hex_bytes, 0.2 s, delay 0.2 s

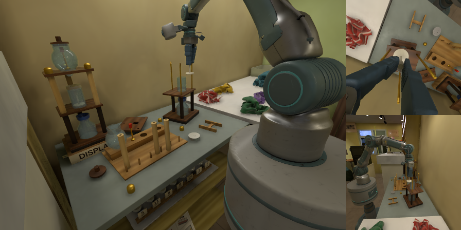R 88 106 963, -3 100 -1, -61 -3 -79, 12. Base. Camera 453, -2 41 91, 100 6 0

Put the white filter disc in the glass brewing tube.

77B84582980E82A800EF5800800800
